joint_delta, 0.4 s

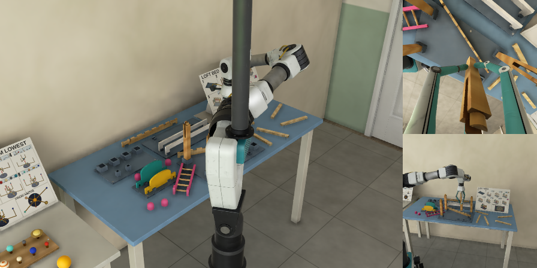R joints 62 124 -89 91 -73 67 -97, 148 -713 167, 0 0 -100, -49 -87 0, 19, tips 0 -11 200, 15 9 200, -16 9 200. Torso joints 378. Base. Camera -216 1224 1296, 21 -83 -52, -97 -25 0

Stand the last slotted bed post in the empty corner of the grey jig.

R548557381434533461346485t500505498i481494494m517496494 B500500500
